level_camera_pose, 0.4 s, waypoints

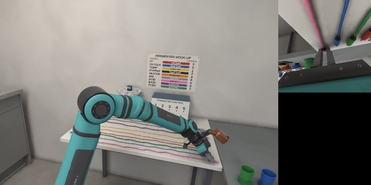R 432 633 835, 65 74 -15, 22 1 98, 14. Camera 652, 1 30 95, 100 -4 0
R608658459565574485522501598014

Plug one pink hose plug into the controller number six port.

R608651460566574485521501598000
